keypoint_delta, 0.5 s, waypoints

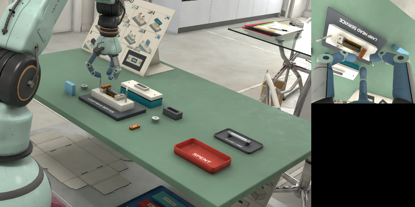R -113 555 1465, 0 100 -1, -68 1 73, 34, tips 0 -25 132, 22 13 132, -22 13 132. Base. Camera 629, 4 40 92, 99 -10 0

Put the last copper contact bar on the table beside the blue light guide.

R500531502503501501494500504t500500500i500500500m500500500 B500500500
